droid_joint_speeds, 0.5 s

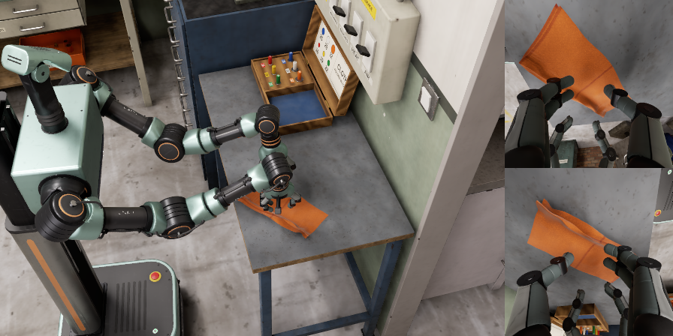R joints 48 -17 67 -1 -110 -161, 633 -55 884, 7 20 -98, -99 13 -5, 44, tips 0 -31 146, 12 30 147, -12 29 147. L joints 49 -18 65 -3 -108 -167, 639 47 885, 10 -18 -98, 100 3 9, 44, tips 0 31 145, 12 -29 147, -12 -30 147. Torso joints 635. Base. Camera 472 -1071 2267, 5 65 -76, 99 -11 -3

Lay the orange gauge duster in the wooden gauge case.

[0.00, 0.00, 0.00, 0.00, 0.00, 0.00, 0.65, 0.000, 0.000, 0.000, 0.000, 0.000, 0.000, 0.000, 0.000, 0.000, 0.00, 0.00, 0.00, 0.00, 0.00, 0.00, 0.65, 0.000, 0.000, 0.000, 0.000, 0.000, 0.000, 0.000, 0.000, 0.000, 0.000, 0.048, 0.313, -0.451]
